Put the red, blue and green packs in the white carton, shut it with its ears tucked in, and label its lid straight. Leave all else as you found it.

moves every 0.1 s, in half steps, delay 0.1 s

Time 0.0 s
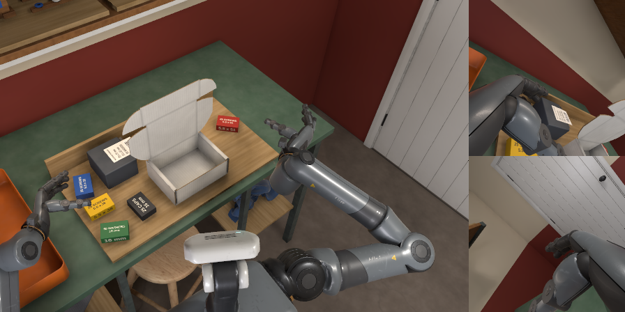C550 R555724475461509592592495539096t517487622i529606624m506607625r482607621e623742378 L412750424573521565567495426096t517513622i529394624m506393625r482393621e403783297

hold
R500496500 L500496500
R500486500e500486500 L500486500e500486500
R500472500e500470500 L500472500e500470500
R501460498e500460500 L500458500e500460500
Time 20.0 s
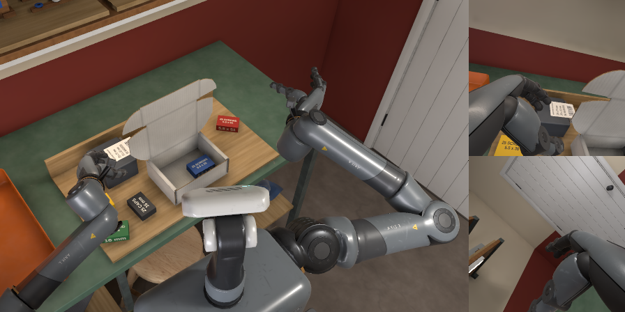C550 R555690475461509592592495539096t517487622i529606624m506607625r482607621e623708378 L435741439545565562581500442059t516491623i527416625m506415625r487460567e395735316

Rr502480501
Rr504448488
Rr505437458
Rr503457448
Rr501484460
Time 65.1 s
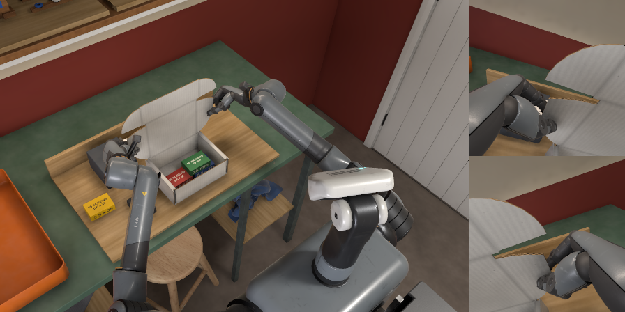C550 R499754509426563477477508597000t517537624i524553625m506544575r487540567e603749433 L444753464537563568590492458000t517463624i524447625m506456575r487460566e463753336

R508500479501534498500t501508497i499488496m500500497r500500497 L516500488498466503500t501490496i499508496
R506500478501534498500t501511496i499486494 L519498488499466502500m500500497r500500497
R505498475503532499500i499487495m500500497r500500497 L521498487499466502500i499509496m500500497r500500497
R505496468503530499500t502511496m500500497r500500497 L528498488498468503500t502492497i499510495m500500497r500500497
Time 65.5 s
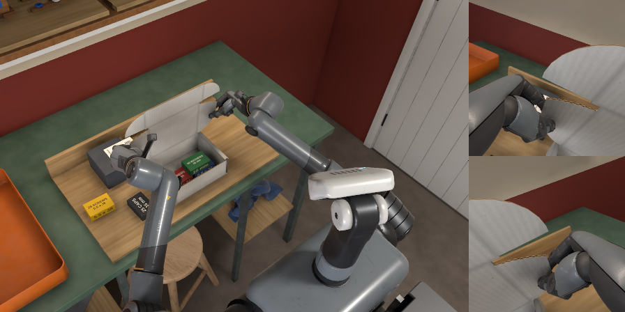C550 R502754506424565498503507600000t516538623i524550625m506544572r487540564e603756427 L447753462518565574598493483000t516460623i524447624m506456572r487460563e470757339

R502498464503528499500m500500497r500500497e491522476 L534498490498474503500i499510496m500500497r500500497
R496498463503520499500t504510497m500500497r500500497 L539498493499480502500t503493498m500500497r500500497
R491498460501512498500 L542500499500488500500e506496513
R485498461501508498500t504507498i499486494m500500497r500501497 L541500505500494500500t503497500m500500497r500499498e491488511
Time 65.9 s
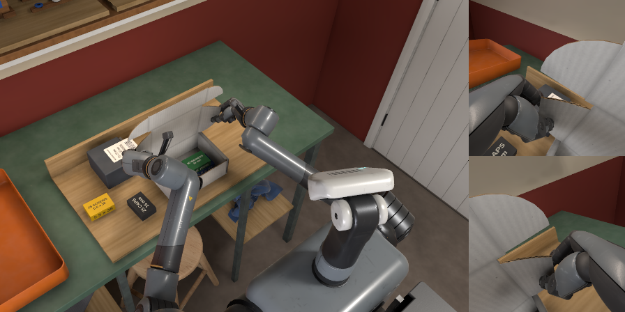C550 R503754500425565513522505597000t515540622i524552625m506544568r487540560e602760422 L453753459502565576600494503000t516456621i524445625m506456568r487460559e474758342

R483500465500504500500 L535500507500498500500e495490513
R487500479 L525500505498500499500m500500497r500499499
Rt502510497m500500497r500501498
Lt502493497m500499498r500499499
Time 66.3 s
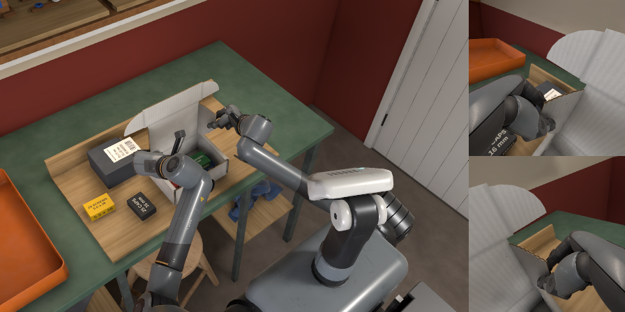C550 R501754495426565516526505596000t517537623i524553626m506544566r487541558e600762421 L458753460499566575600494506000t517460623i524444625m506456565r487459558e474757343

hold
R495500493t501508498i499488496m500501499r500501500 L505500503t501494498i499510496
R493500480500498500500t501503499i500496499m500500501r500500501 L517502503500504500500t500498500i499503499m500501500
R491502467500500500500t500499500i500500499 L531502502500506500500t500501500i500499500m500501501r500501501
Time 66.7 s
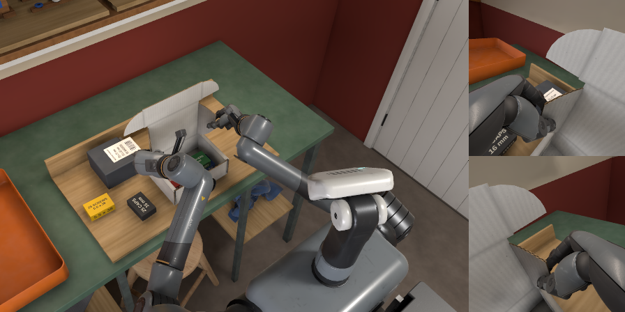C550 R501754495426565516526505596000t517537624i524554626m506545563r486543557e600762420 L458753460499566575600494506000t517460623i524444625m506455563r487458557e474757343

R486502464t500499500i500500499r500499500 L535502507t500501500i500499500e495494504
R481502466t499499499i500500499 L532500512t500502500i500500499e485484510
R476500470500498500500t499499499i500500499 L527500513t500502500i500501499e492486514
R476500477500496500500t499498499i501506499m500500502r500500502 L522500513500504500500t499505500i500500499m500500502r500500501
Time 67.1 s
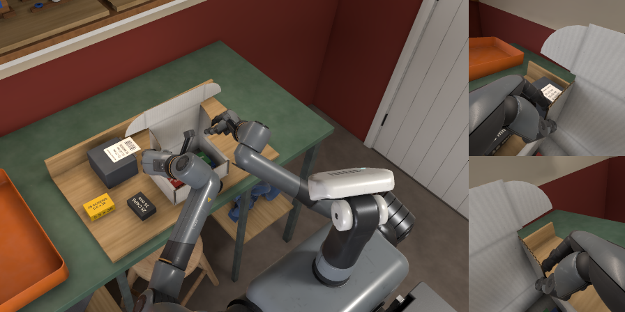C550 R499754488426565518528505596004t518531624i525559627m506544565r487542557e599764418 L465753461500566575600495505001t518464624i525436626m506456564r487459558e473755345

R495504488500490500500t499493499i501512498m500499506r500499505 L510504499500510500500t499511499i500496498m500501506r500501505
R521508500497484501500t499487499i502514494m500500506r500498506 L495508481501516498500t499516499i501493497m500501507r500501506e493518464
R541508517498476503500i502514494m500500506r500499506 L475506464504524498500m500500506r500501506e481524438
R550504529501470505500t499495500i501511496m500500505r500500505 L461504456505530499500t500506500i501495498m500499505r500500504e465516422
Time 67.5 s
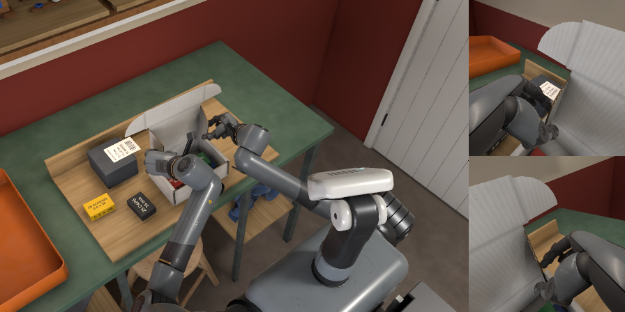C550 R500755487425565511520506598020t517521623i526573624m506543570r487540562e605763417 L465754459506565576600494497018t517477623i526428624m506457571r487460563e471758338

R550502538501468505500t500502500i500502500m500500504 L450502459507532500500r500500503
R543500546500466507500i499495503r500500502 L444500469507534500500t500498501i500501501
R531502550500466507500i499492503 L443502483507534500500i500502502m500500501
R519502555501468505500 L444502497505532499500
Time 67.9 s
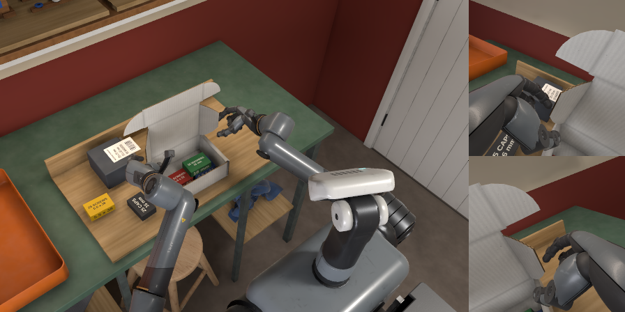C550 R510755495421561493495505600023t517520623i526577624m506544575r487540566e618756422 L454754451525561575596495472022t517480624i526426624m506456574r487460566e462757323

R503500555500468504500 L447502511505532499500
R491500551500468504500 L453500521505532499500i500501500
R486500543500472504500 L460498525505528499500e459454506
R485500533500478504500 L471498522504522500500
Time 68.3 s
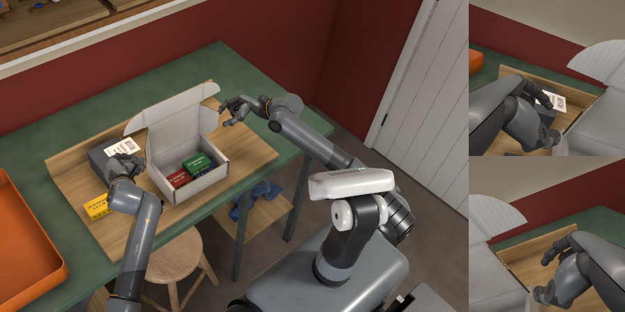C550 R510755506423558474470504595020t517521623i526572624m506544575r487540566e616746432 L444755454544558569586496449020t517479624i526428625m506456575r487460567e453749321

R490500517 L484498512502512501500
R497498505500496500500 L495498504500504500500
hold
R501498498
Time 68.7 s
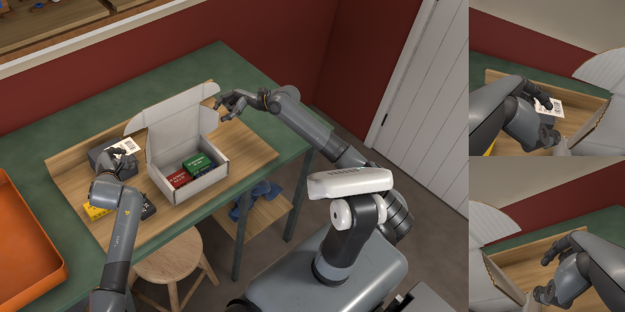C550 R508755509424556467462503593020t517521623i526572624m506544575r487540566e613745435 L442754456549557566582496442020t517479624i526428625m506456575r487460567e451746322

hold
L500502500
R498500499
hold
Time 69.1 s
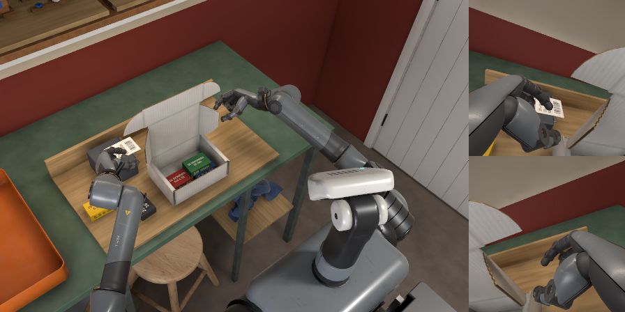C550 R508755509424556467463503593020t517521623i526572624m506544575r487540566e613745434 L442755456549557566582496442020t517479624i526428625m506456575r487460567e451746322

hold
hold
R481500493502490504500 L511502518504510500500
R462500485503480506500 L523504536506520501500
R454500480503474506500 L528502544506526501500
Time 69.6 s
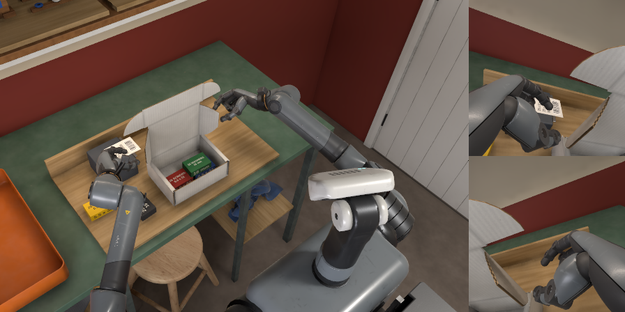C550 R506755508425555464458501591020t517521623i526572624m506544575r487540566e610745436 L444755459553556564578498438020t517479624i526428625m506456575r487460567e451744325

R453500477503472506500 L531502541507528500500
R458500473501474505500 L534498536507528500500
R466498471501474503500 L537496528504526500500
R477498468498478499500 L538496515500522500500
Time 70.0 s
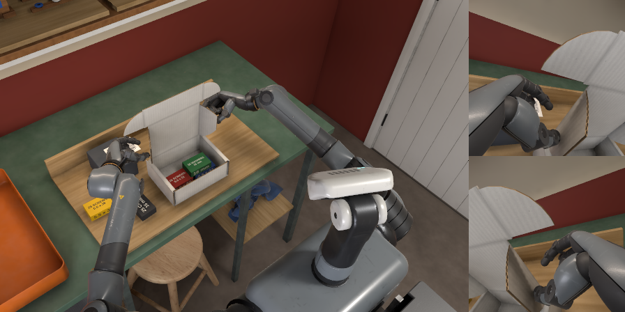C550 R496755502431553450440498580020t516521623i526572624m506544575r487540566e601743438 L451755468565553555564501423020t516479624i526428625m506456575r487460567e449738334

R492500465497482498500 L538500502498520499500t502501500
R511504462500488500500 L537502484502512501500e493498492
R522508462507494504500t501499501 L532506470504506505500
R526514464509496508500t501503500i499496500 L527514465508506507500
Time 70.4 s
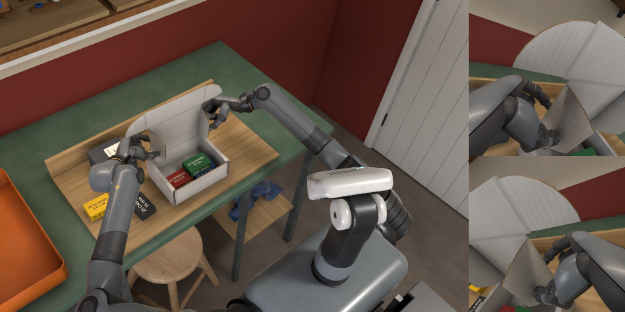C550 R496756494438553442431498572021t516521623i526574625m506544575r487540566e603745437 L459756466571553546554502416021t516479624i526428625m506456575r487460567e448737332

R524520467511494509500t502510498i499488498m500500497r500500498 L524518467511506509500
R521524473510490506500t502517496i498480496r500500497 L519522472511508509500
R517524480509490505500t502513497i499485496m500500497e519510488 L515524479508508507500i500502500
R510516487t501506499i499490498m500500497r500500497 L509514489503506502500t502499499
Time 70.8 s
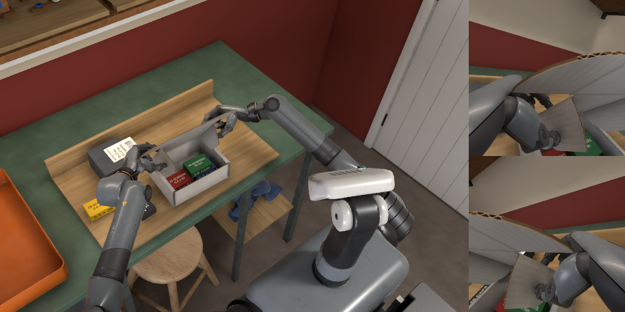C550 R501759488438554444428488568008t516530622i525566624m506544572r487540564e609749433 L464760460570554547549512413022t516480624i526427625m506456575r487460567e448741325

Rt501501501i500497500m500500497r500500497 L502504497
Rt501498501i500500501m500500497 L500500500500500500500
Rt501496501i500501500m500500497r500500497 Li500502500
R500504500t501495501i500502500r500501498
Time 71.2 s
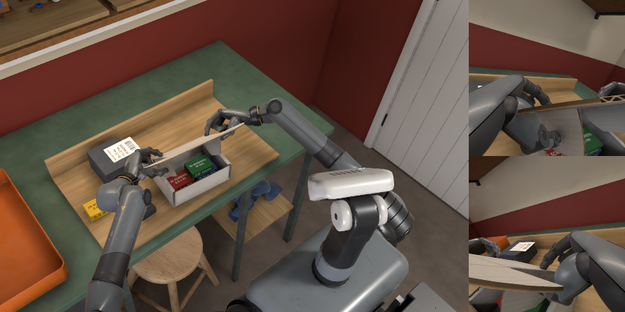C550 R502761487438554443427486567006t516532622i525564624m506544569r487540561e609749432 L464761459570554546547514413022t517480623i526428625m506456575r487460567e448741325

R500504500500500500500i500502501m500500499r500501500 Lt502498500i500502499
Rt501496501i500502501m500500502r500501502
Rm500500503r500500503 Li500502499
Ri500501500m500500503 Lt501499501
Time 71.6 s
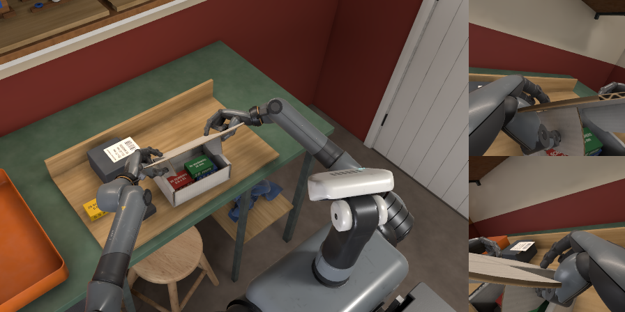C550 R502761487438554443427486567012t516527623i525567625m506544568r487541561e609749432 L464761459570554546547513413021t517480623i526428625m506456575r487460567e448741325

Rm500500503r500499502 Lt500494500i499507499m500500499r500500499
Rt501499500i500501500r500499502 Lt500489498i499512497m500500497r500500497
R504502493499496495500t501498500i500501500m500500502 L500502500497506501500t500491498i499510498
R515506486496486486500t501496500i500503500m500500502r500500502 L499504497495520501500t501498499i500504499m500500499r500500499
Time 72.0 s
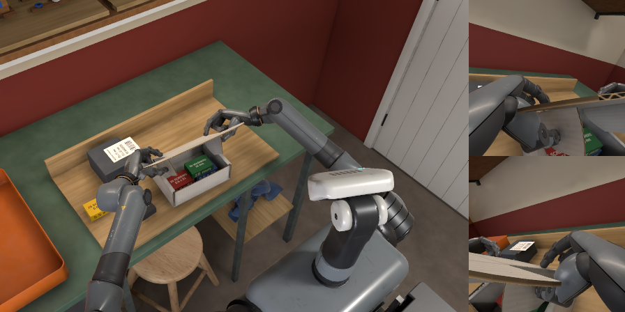C550 R502761487439555443426487566014t516525623i525568625m506544572r487540564e609749433 L464761459570555545546513412015t516475623i526431624m506456573r487460565e448740326

R521510480493484477500t501495500i501504500m500500503r500500502 L502502492490528501500t501507501i501496501m500500502r500500502
R519518479489492471500t501495500i500503500r500500502 L506502490486528501500t501509501i501493501m500500503r500500503
R513520482492498474500r500500502 L509506489479520500500t501508501i501493501
L511512485475508499500e490472513
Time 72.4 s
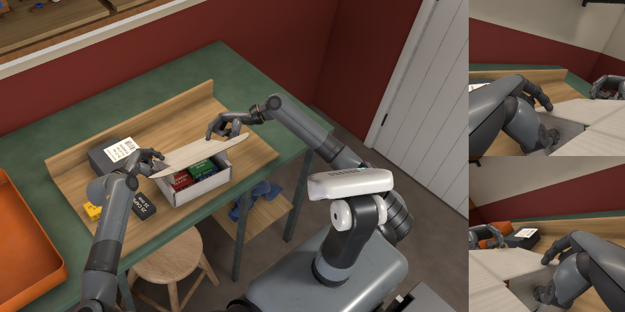C550 R506764483453560435420503561023t517520623i526575625m506544575r487540566e611745435 L465762456577558526529505404021t517480623i526428625m506456574r487460566e447736332

R502506497 L507514488478500501500
Ri500497500 L501506494488498500500t500500501
Ri500496500 Lt500499500
hold
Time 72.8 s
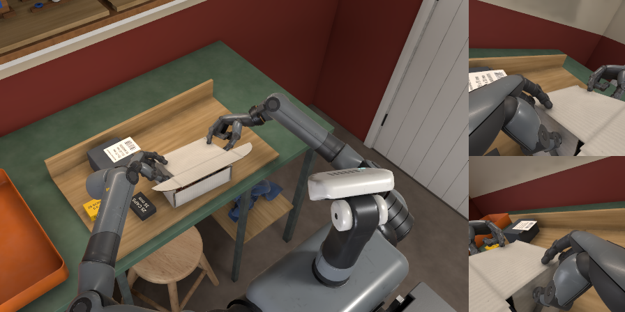C550 R507765483455561435421506560024t517519623i526576625m506544575r487540567e611744435 L467764454578561518528493404026t517483624i526425625m506456575r487460567e445732332

Ri500495499 Li500501500
hold
Ri500494499
L503498499
Ri500494499
hold
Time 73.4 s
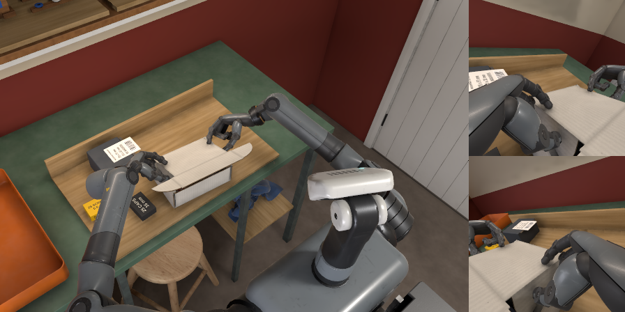C550 R506765483455561435420506560024t517519623i526575625m506544575r487540567e611744435 L467764454577561518528493404024t517482623i526426625m506456575r487460567e445732332

Ri500493499
hold
R501504498499500497500 L501500498499500502500
R503510495495502488500 L502506497489498503500
R505516491494504478500i500494499 L506512494478496501500
R506518490494506475500 L507514495474496501500
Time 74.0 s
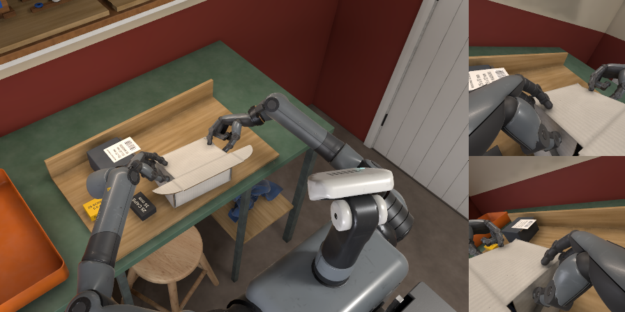C550 R507766482458562434422512561023t517519623i526573625m506544575r487540567e611743436 L467765453577562515529488405024t517482623i526426625m506456575r487460567e445730333

R505518491494504475500 L507514495476496502500
R503512495495502485500i500497500 L506508497486496501500
hold
Ri500500501
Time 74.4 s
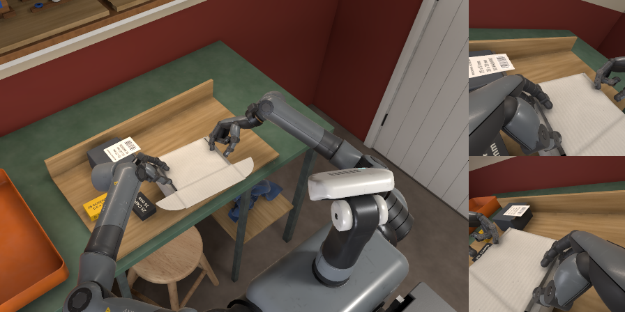C550 R508768480464565432426524562021t517519623i526570624m506544575r487540567e611741438 L468768452576564508532475409024t517482623i526426625m506456575r487460567e445728335

R500502500501500498500i500501501
R500502500i500502501
Ri500503500
Rt505502501i500501500
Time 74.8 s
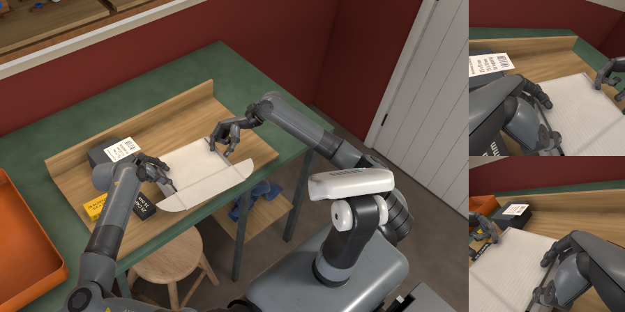C550 R508768480465565433426525562021t517519623i526570625m506544575r487540567e611741438 L469768452576565509532475409024t517482623i526426625m506456575r487460567e445728335

Rt517516501
Rt518521498i500494500
Rt516524496i499491500
Rt514515495i499491500
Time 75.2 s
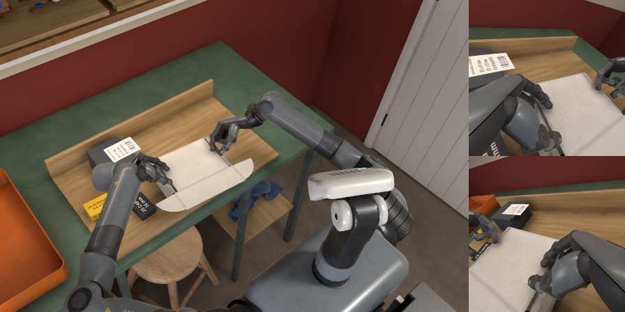C550 R508768480465565433426525562000t535538622i525566625m506544575r487540567e610741438 L468768452576565509532475409024t517482623i526426625m506456575r487460567e445728335

Rt513508495i499491499
Rt513503496i500495499 L500500500
Rt513502496i500501499
Rt513501496i501507500
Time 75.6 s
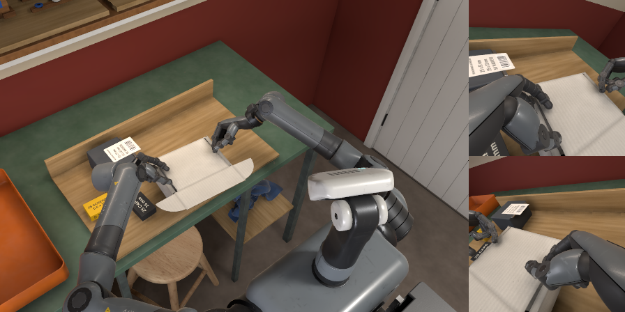C550 R508769480465565433426525562000t552546617i525558624m506544575r487540567e610741438 L468768452576565509532475409024t517482623i526426625m506456575r487460567e445728335

Rt512501495i501509501
Rt512502494i501511501
Rt511502493i501513501
Rt511502493i501512501
